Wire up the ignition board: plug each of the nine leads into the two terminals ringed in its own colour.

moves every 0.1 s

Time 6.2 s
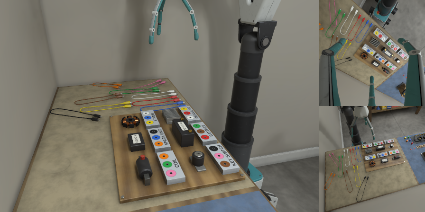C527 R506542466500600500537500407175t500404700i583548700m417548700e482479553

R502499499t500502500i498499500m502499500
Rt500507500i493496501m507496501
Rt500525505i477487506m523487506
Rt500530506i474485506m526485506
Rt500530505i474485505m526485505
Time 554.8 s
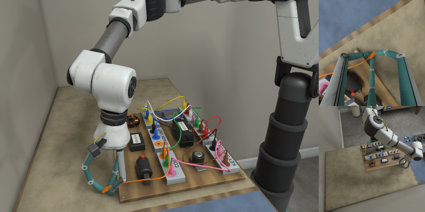C527 R464621366485599497433492574014t500489700i515510698m490507700e490512448

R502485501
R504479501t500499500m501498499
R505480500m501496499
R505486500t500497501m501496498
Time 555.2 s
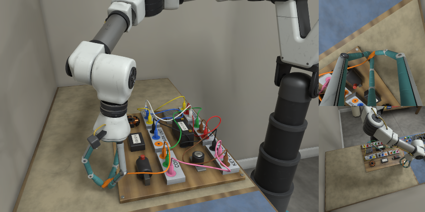C527 R464615366485599497433492574014t500488700i515509699m490505700e489509449

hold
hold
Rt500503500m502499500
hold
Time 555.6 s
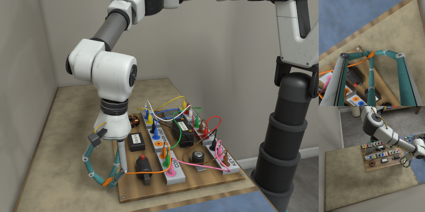C527 R465615366486599497433492574014t500488700i515509699m491504699e489508449

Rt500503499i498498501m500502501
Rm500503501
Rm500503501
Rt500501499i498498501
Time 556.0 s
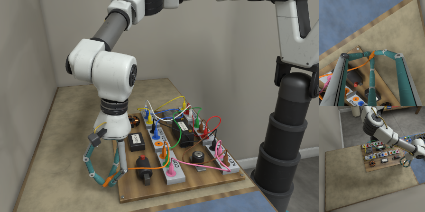C527 R465615366486599497433492574013t500489700i514508700m490508700e489508449

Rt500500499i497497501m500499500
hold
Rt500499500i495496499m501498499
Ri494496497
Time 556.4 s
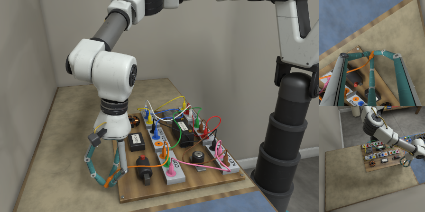C527 R465615366486599497433492574012t500488699i511506701m490506700e489508449

Rt500501501i494497498m501498499
Rt500502501i495498498m502498499
Rt500503501i496499498m503498498
Rt500504499i497500498m504498498
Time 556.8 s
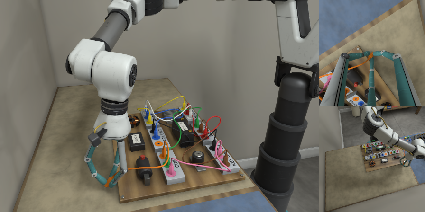C527 R465615366486599497433492574010t500488701i509505699m489505699e489508449

Rt500505498i498500498m505499498
hold
hold
R503494500t500504499i496497499m504496499
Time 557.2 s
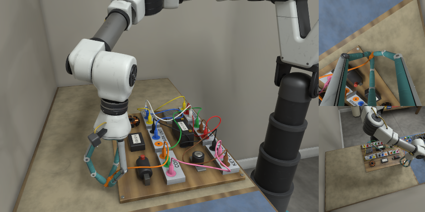C527 R465615366486599497433492574009t500490700i509507699m490507699e489508449

R505489501t500511496i487492495m513491495
R507484501t500515494i483490493m517489492
R509483502i485490493
R507487501
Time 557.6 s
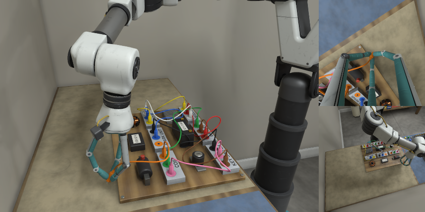C527 R466610366485599497433492574007t500492699i508506699m491506699e489506451

R505492501i484490493m517489492
Rm517488492
Rt500514495i483490493
Ri483490492m518488491
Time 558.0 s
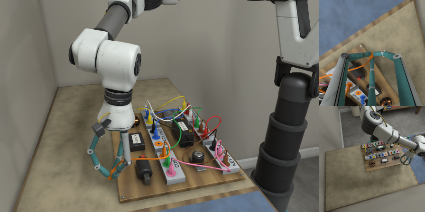C527 R467609366485599497433492574006t500491699i508506699m491506699e488505451

Rt500515494i482490492
Ri482489492m519487491
hold
R502494502500501500500t500516494i481488491m520487490
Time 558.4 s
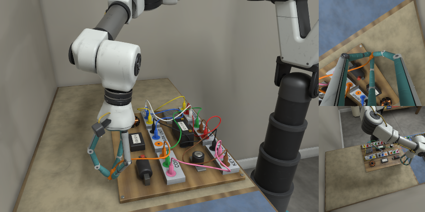C527 R467609367486599497433492574006t500492699i508506698m491506699e488505451

R505485505500502499500i480488491m521486490
R509474511501506497500
R514464518501514494500t500517493i479488490
R518462526502521490500m522486489
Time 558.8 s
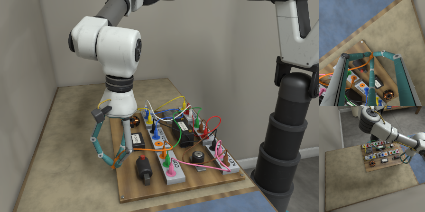C527 R470601371489599499440495580006t500492699i508506698m491506699e487501455

R521464532501528487500m523485489
R524472537501531485500t500518493i478487489m523485488e495492537
R525480539500533484500e496496543
R526488540498533484500
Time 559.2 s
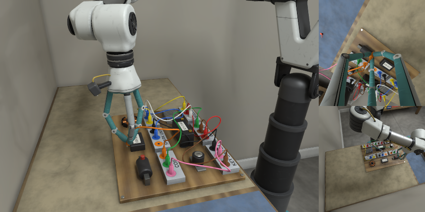C527 R478593383505600500470502596006t500492699i507506698m491506699e486497467

R527493541497533484500
R528498543495533485500
R530502546494533486500
R530508546493531487500
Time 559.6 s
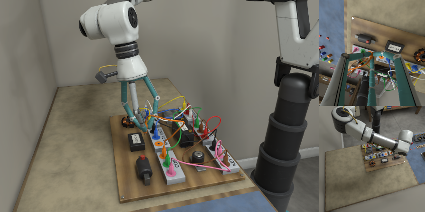C527 R487592394518598490504509600006t500492699i507506698m491506699e486500487

R529513543493526489500
R526518537495519492500
R521522528497511495500
R516522519
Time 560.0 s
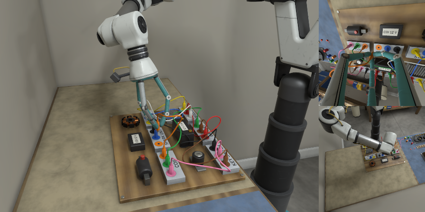C527 R496598407524594478530514594006t500492699i507506698m491506699e491504506

R511519512
R507513507
hold
R503503501
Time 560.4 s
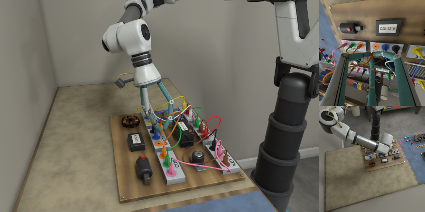C527 R498603410525594478531514594006t500492699i507506698m491506699e493507509

hold
hold
hold
R498505499500501502500e500498501
R495511499500501504500
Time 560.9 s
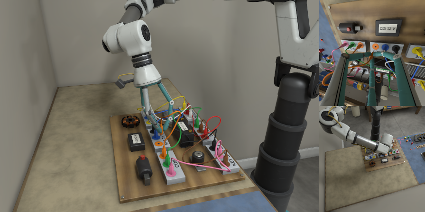C527 R498603410525594478531514594006t500492699i507506698m491506699e493507509

R495514499500501504500
R497514499
R499511499
R501509499
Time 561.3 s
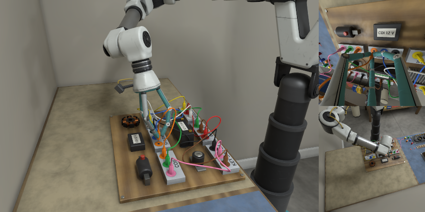C527 R496608410521595478531515594006t500492699i507506698m491506699e492507508

R501508499t500517494m524484488
R501507500
R501505500
hold
